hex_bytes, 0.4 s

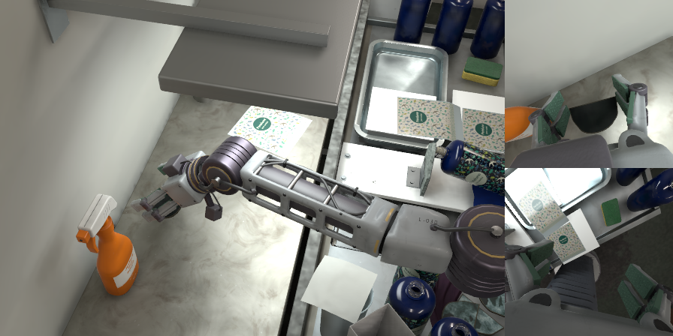R 633 736 1057, 0 100 0, 86 0 51, 112. L -194 852 661, -66 69 30, 42 0 91, 86. Camera 1032, -1 76 65, 100 1 0

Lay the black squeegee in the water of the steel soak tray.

8008008008008008000027F58047FE8007F6802529
